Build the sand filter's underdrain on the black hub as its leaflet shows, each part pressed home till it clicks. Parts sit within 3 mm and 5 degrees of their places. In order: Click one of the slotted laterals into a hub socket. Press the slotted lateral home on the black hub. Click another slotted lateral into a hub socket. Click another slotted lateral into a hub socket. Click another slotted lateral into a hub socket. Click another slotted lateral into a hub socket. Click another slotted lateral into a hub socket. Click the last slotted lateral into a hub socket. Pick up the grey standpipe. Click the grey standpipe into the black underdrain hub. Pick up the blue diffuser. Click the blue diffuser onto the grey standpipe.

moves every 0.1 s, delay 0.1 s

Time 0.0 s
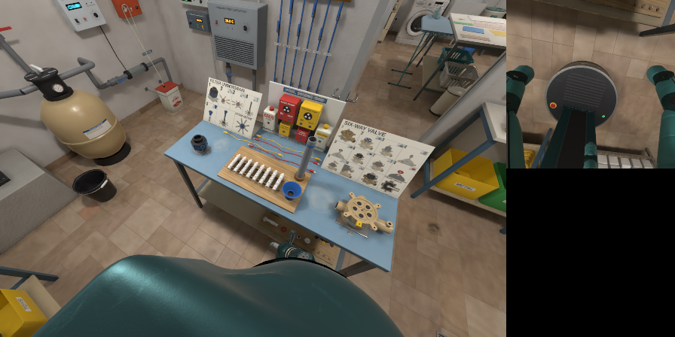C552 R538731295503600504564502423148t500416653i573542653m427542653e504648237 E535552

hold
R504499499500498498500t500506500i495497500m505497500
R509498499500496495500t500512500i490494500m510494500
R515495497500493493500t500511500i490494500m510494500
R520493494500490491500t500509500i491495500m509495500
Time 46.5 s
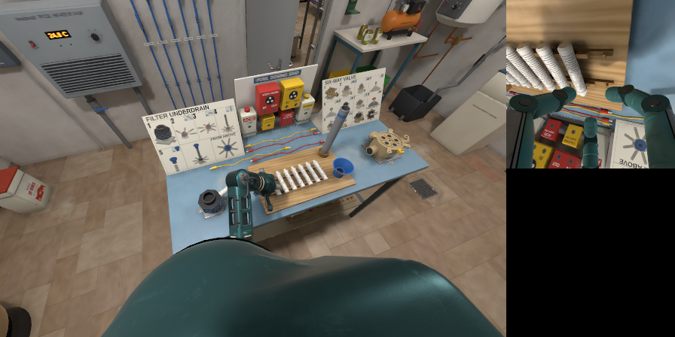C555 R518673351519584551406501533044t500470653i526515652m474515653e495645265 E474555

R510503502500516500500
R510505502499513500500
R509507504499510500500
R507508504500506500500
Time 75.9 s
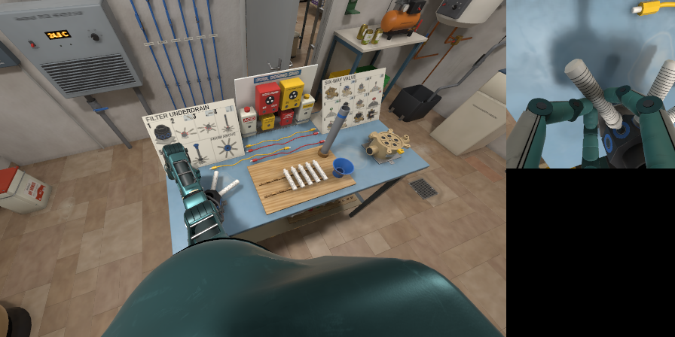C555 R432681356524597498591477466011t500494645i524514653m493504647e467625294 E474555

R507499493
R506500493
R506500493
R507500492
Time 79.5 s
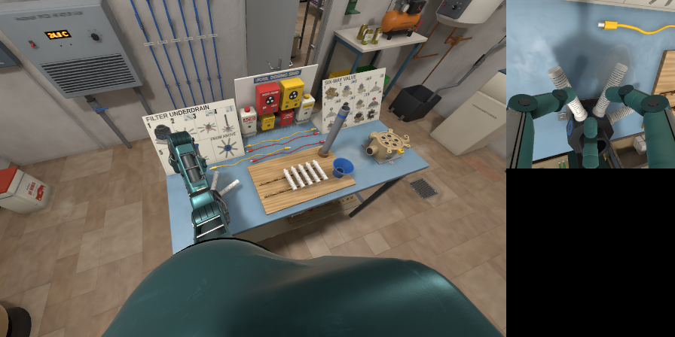C555 R444666360528596510595474484044t500470652i526515652m473515652e472626295 E474555

R528493521506482494500
R528496520506482494500
R530499519505482494500
R532501518504482493500
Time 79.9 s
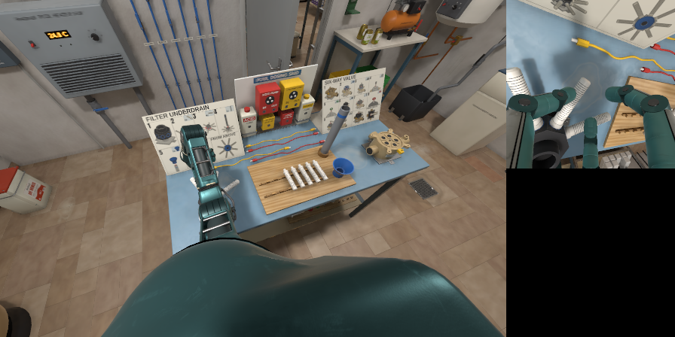C555 R456663369530592525594467508044t500470652i526515652m473515652e477626298 E474555

R533503516504482492500
R533505515504482492500
R533507513504483491500
R533507511503483491500
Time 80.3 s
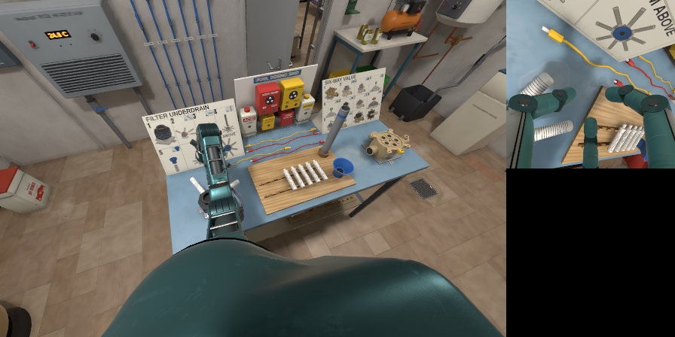C555 R470664377531587539585457529044t500470652i526515652m473515652e482626299 E474555

R533508509503482490500
R533508508502482490500
R532509505501483490500
R532509504501483489500
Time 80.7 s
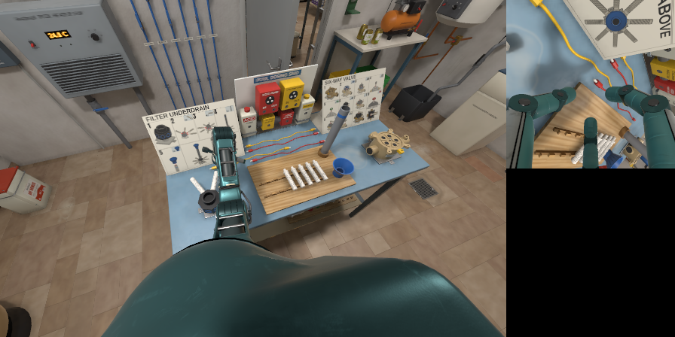C555 R484667381531581550568445547044t500470652i526515653m473515652e488628298 E474555

R531508503500483489500
R530507502500484489500
R530506500499484489500
R530505499498484488500
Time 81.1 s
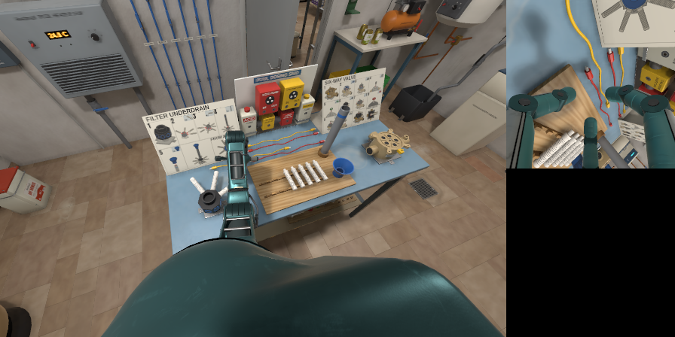C555 R497670383529576558546436561044t500470652i526515653m473515652e493630296 E474555

R528503499498484488500
R526503498497484489500
R526502496497484488500
R525502495496485488500
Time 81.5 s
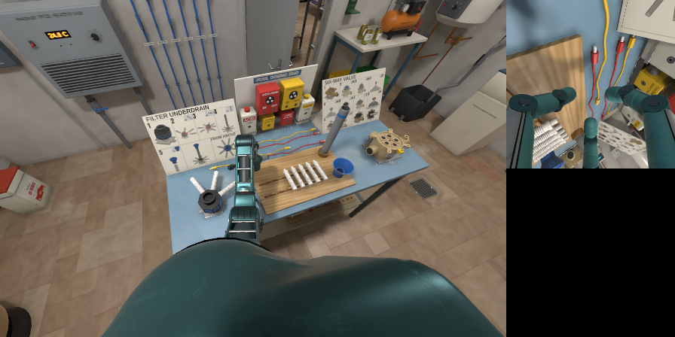C555 R509672382527573562519432571044t500470652i526515653m473515652e496631294 E474555

R524501494495485488500
R523500494494485488500
R521501493493486488500
R520501492493486488500
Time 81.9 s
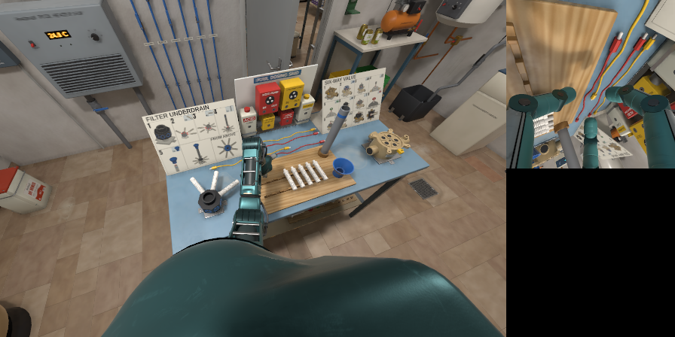C555 R519672380525573563490437577044t500470652i526515653m473515652e499633292 E474555

R519501491492486488500
R518500490491487488500
R516500489491487488500
R515500489490487489500
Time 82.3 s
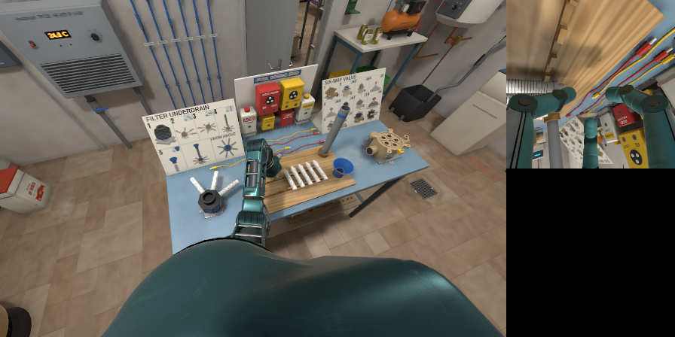C555 R527673376525576560465450579044t500470652i526515652m473515652e501633291 E474555

R514500488489488489500
R513500488488489489500
R512501487488489489500
R512500487487489489500
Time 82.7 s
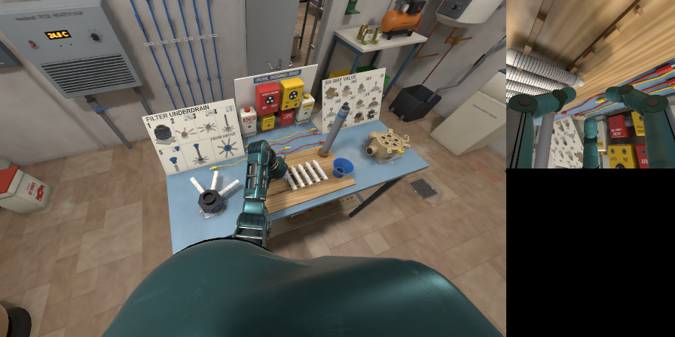C555 R533673371527581552444469577044t500470652i526515652m473515652e501634290 E474555

R512500486487489489500
R512501486487490490500
R511502488487491491500
R511502490488493492500
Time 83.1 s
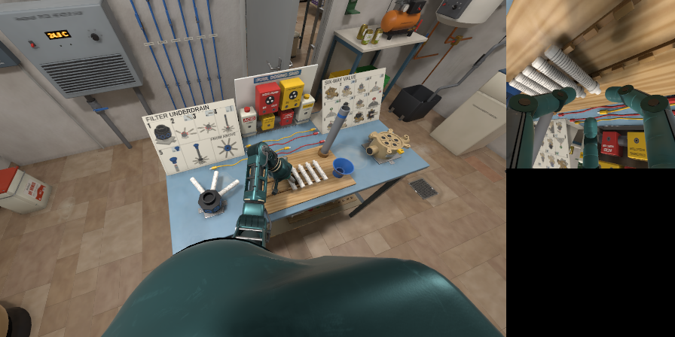C555 R538673365532585541429493570044t500470652i526515653m473515652e501635289 E474555

R510505494491495493500
R508508498494496495500
R505507500
R503504501
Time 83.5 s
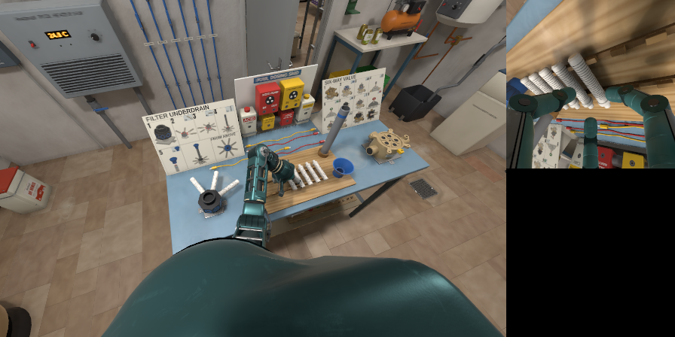C555 R543676362537587532423510563044t500470652i526515653m473515652e501635289 E474555

R501502501
hold
hold
hold
R503508502
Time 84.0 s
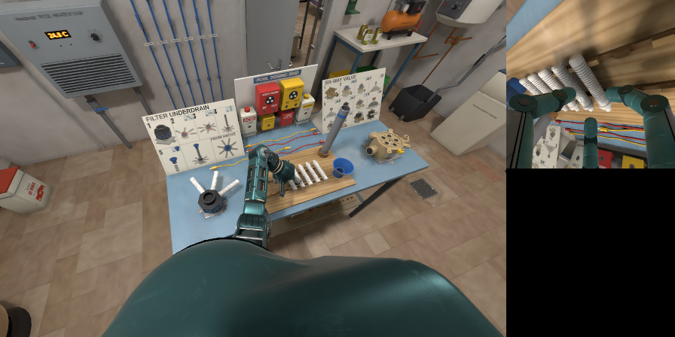C555 R543677362538587532423510563044t500470652i526515653m473515652e501634289 E474555

R507516504500501500500
R508519505
R507516506
R505512505
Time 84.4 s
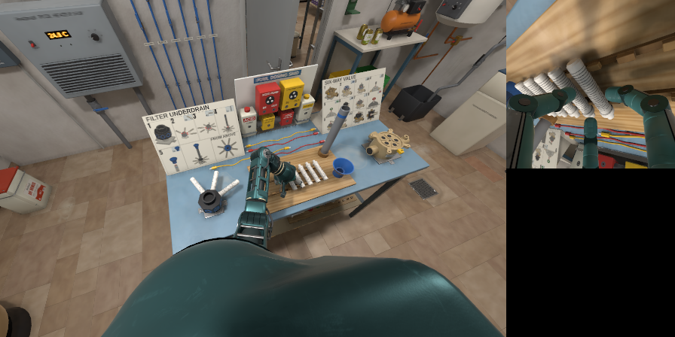C555 R546683364538587531424510564044t500470652i526515653m473515652e503633292 E474555

R504509504t500502500i498499500m502499500
R502506502t500504500i496497500m504498500
R502503501t500504500
R501502501t500504500i496497500m504498500
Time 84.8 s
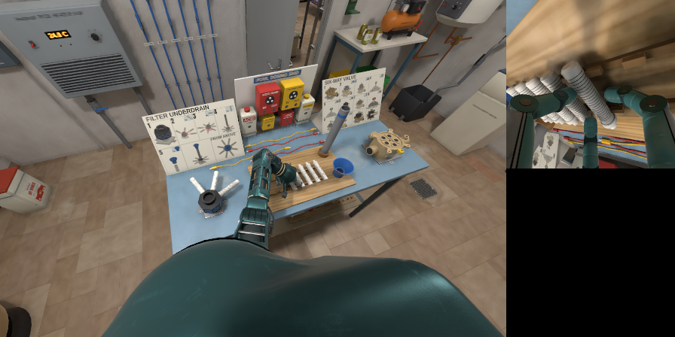C555 R547686365538587532423510564038t500473652i524514653m476514652e503632293 E474555

Rt500504500i496497500m504498500
R501501501t500502500i496497500m504498500
Rt500499500i495497500m504498500
R502501500i500500499m504498500
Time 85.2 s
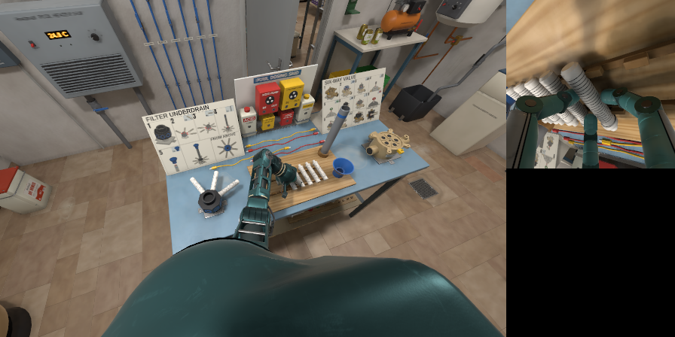C555 R548687365538587532423510564030t500476652i520511653m480512652e504631293 E474555

R502501500t500508497i491495495m508496496
R502501501t500522491i476486485m523487486
R502501501t500526488i470482480m528484481
Rt500520489i468481478
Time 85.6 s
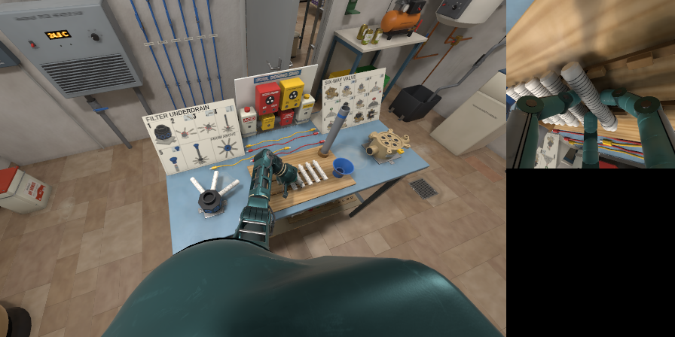C555 R549687366538587532423510564024t500480651i519511652m484509650e504631294 E474555

R501501500t500517490i467481478
R501501500t500516490i464479475m522487483
Rt500518488i461477471m525485479
R500498500t500520486i457475466m528484476
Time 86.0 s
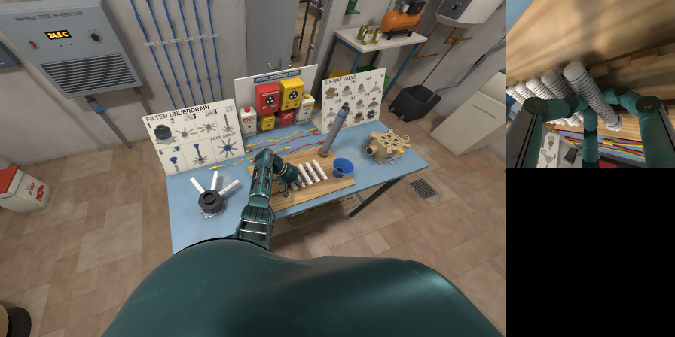C555 R549687366538587532423510564016t500488648i522513653m490506648e504631294 E474555

R500494500
R500489500t500515490
R500485500i456474465
R499483500m525486478
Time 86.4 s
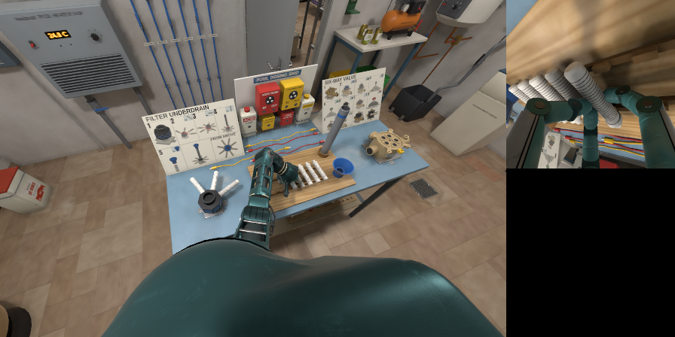C555 R549684366538587532423510563012t500493645i523514653m492504647e504631293 E474555

R500483500
R500489500
hold
hold
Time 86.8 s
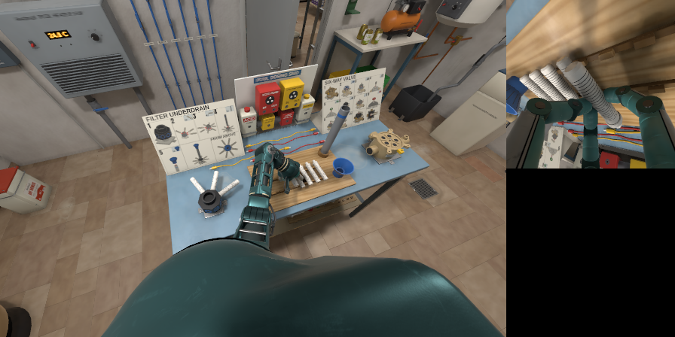C555 R549678366538587532423510563012t500493645i523514653m492504647e504631294 E474555

R494493503503502502500
R488486507507504505500
R480485511511505508500
R475489513513507510500
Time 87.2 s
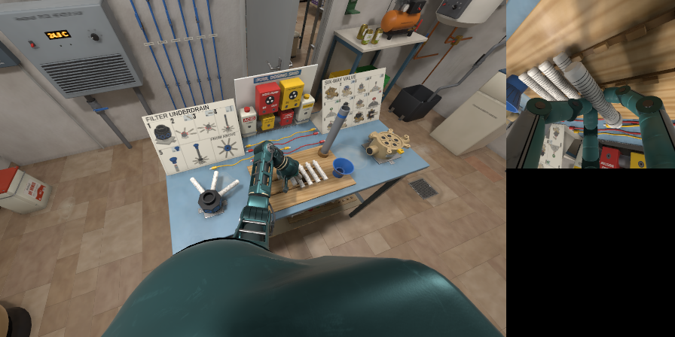C555 R547676367536587535425505566012t500493645i523514653m492504647e504631294 E474555

R471492514514508511500
R470493514515508512500
R469494513514508512500
R468494512513508512500i455474464m525487478
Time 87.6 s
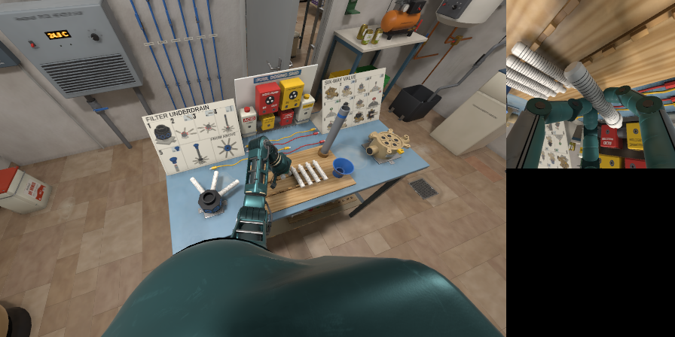C555 R534671374527582550435477573012t500493645i523514653m492504647e501632293 E474555

R467494512513508513500m525487478
R466495511513509514500m525487478
R465495509512509514500m525487478
R464494508511509514500m525487479
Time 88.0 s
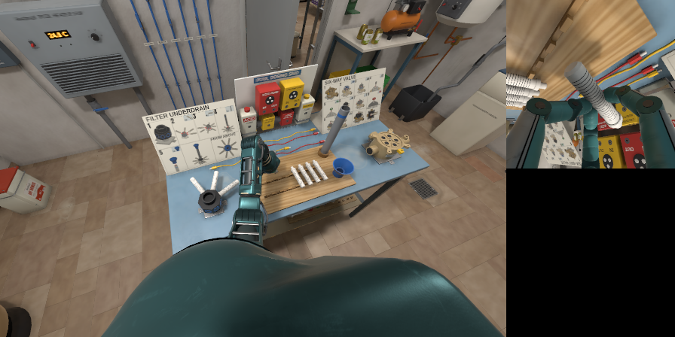C555 R521669379520577561449455573012t500493645i523513653m492504647e498632292 E474555

R463494506511509514500m525487479
R462494505511509514500m525488479
R461495503510510514500m525488479
R460494501508510515500m525488479
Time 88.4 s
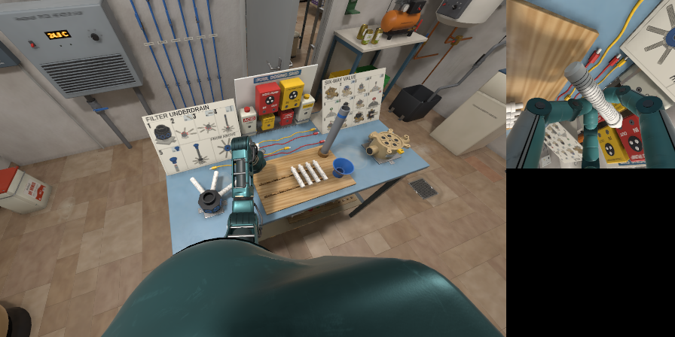C555 R505667382515569571470435570012t500493645i523513653m492504647e494634290 E474555

R460495498507511516500m525488479
R459495497507511516500m525488479
R457495494506511515500m525488479
R456494491504512515500t501513491m525488478
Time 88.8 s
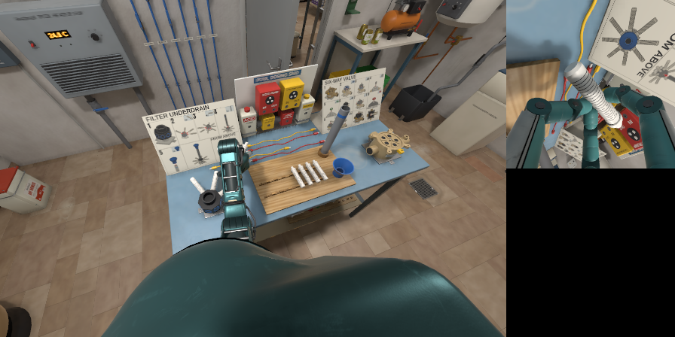C555 R488664382512564576497424565012t500493645i523513653m492504647e490635288 E474555

R455495487503512516500t501513491m525488478
R454495483502513516500t501513491m525488478
R452495479501513515500t501513491i455474463m525488479
R451495476499513515500t501513491m525488479
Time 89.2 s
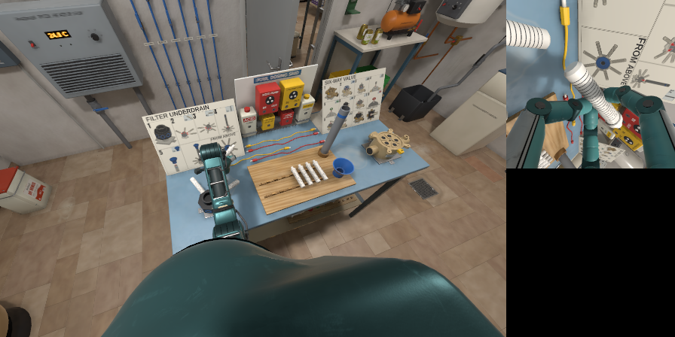C555 R469662377512563577525423559012t500493645i523513653m492504647e484637284 E474555

R451497471498514514500t501513491m525489479
R452498468497514513500t501513491m525489479
R454500466496514512500t501513491m525489479
R456502464496514512500t501513491m525489479
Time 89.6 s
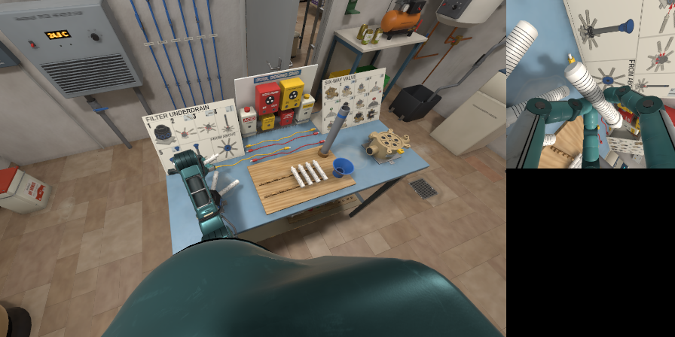C555 R449661365515567573551432552012t500493645i523513653m492504647e477638279 E474555

R458507462495515511500t501513491m525489479
R460512461495516510500t501513491m525489479
R463520463495517509500t501513491m525489479
R467527465495517509500t501513491m525489479
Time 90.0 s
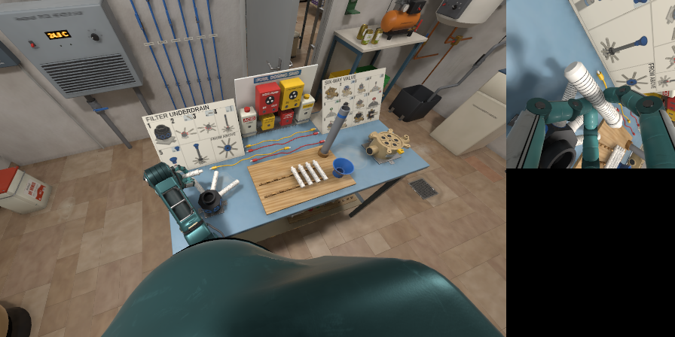C555 R431663349519574565571445543012t500493645i523513653m492504647e471638274 E474555

R474534469496516508500t501513491m525489479
R483536474498514506500t501513491i455473463m525489479
R497530482499510504500t501513491i455473463m525489479
R507521489500506503500t501513492i455473463m525489480
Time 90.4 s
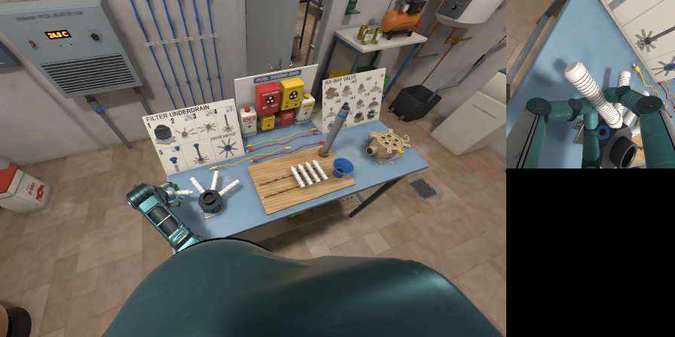C555 R420677336525579555585455527012t500493645i523513653m492504647e469640267 E474555

R509510495t501513492i455473463m525489480
R507503498t501513491i455473462m525490479
R505500500t501513491i455473463m525490480
Rt501513491i455473463m525490480
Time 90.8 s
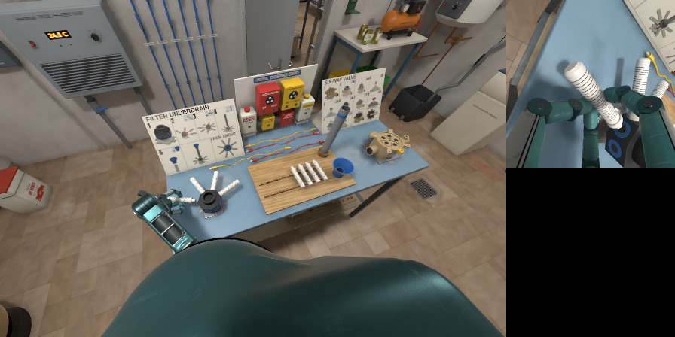C555 R422682333526580554588457522012t500493645i523513653m492504647e472642264 E474555

R502500500t501513491i455473463m525490480
Rt501513491i455473463m525490480
Rt501513491i455473463m525490480
Rt501513491i455473463m525490480
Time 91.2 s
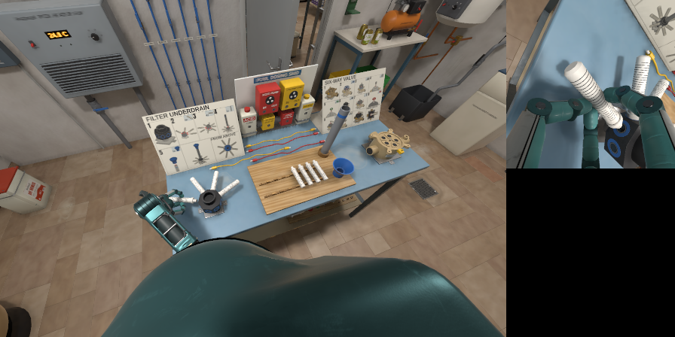C555 R423682333526580554587457522012t500493645i523513653m492504647e473642263 E474555

Rt501513491i455473462m525490480
Rt501513491i455473462m525490480
R501500500t501513491i455473462m525490480
R504500500t501513491i455473462m525490480
R508499500500500501500t501513491i455473462m525490480
R510499500t501513491i455473462m525490480
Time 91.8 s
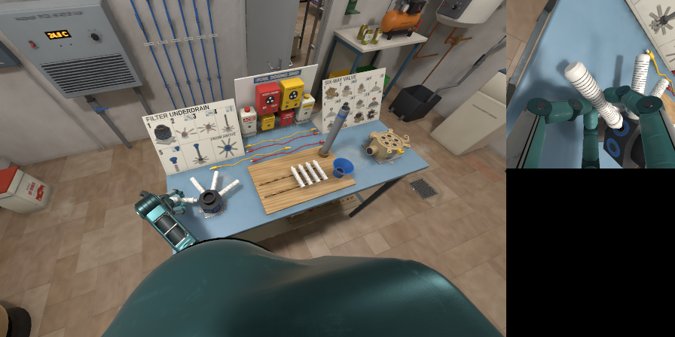C555 R424682333526580554588457522012t500493645i523513653m492504647e474642263 E474555

R510500499t501513491i455473462m525491480
R510501499t501513491i455473462m525491480
R510500500t501513491i455473462m525491480
R510500500t501513491i455473462m525491481
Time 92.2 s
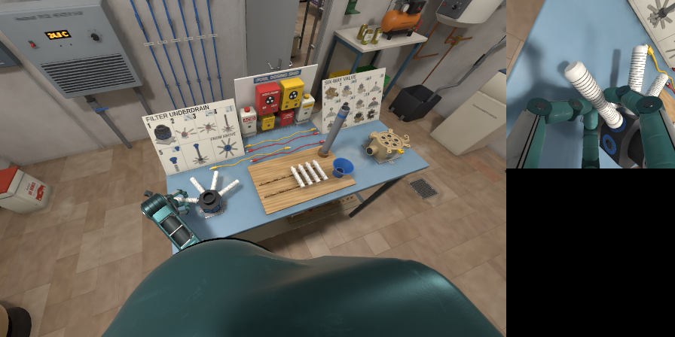C555 R428682332525580554588458522012t500493645i523513653m492504647e476644262 E474555

R510500499t501513491i455473462m525491481
R510500499t501513491i455473462m524491481
R512500500t501513491i455473462m524491481
R514500500t501513491i455473462m524491481
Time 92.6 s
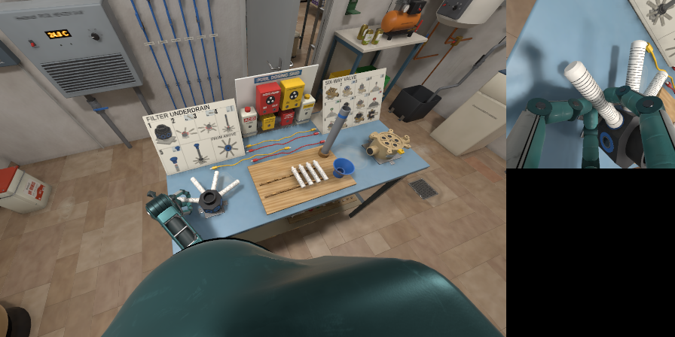C555 R432682332524580554588458523011t500493645i523514653m493504647e480644260 E474555

R515500500t500514490i455474465m525486477
R515500500
R513500500
R509500501
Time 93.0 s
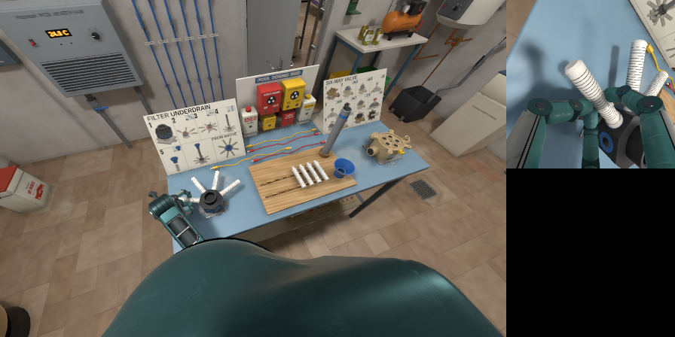C555 R433682332523581555588459524010t500494644i524514653m493504647e482645260 E474555

R504500501
R499499501
R495499501
R494499501
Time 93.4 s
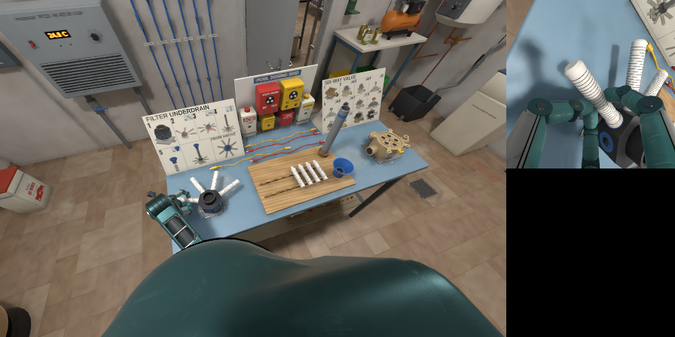C555 R430683332525580554587457523010t500494644i524514653m493504647e478644261 E474555

hold
R495499501
hold
Rt500512491i455474465m523486478
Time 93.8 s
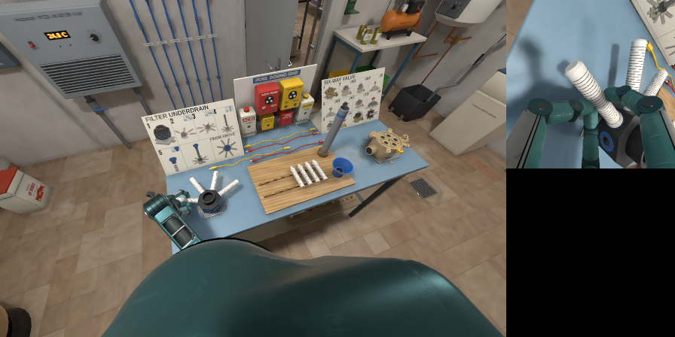C555 R430683332526580554587457522010t500494644i524514654m493504647e477644261 E474555

R497499501t500504497i464479476m515491487
R499499501t500488504i484491492m497502500
R499499502t500477507i500500498m482510505
R500499502t500475508i502501499m480512506
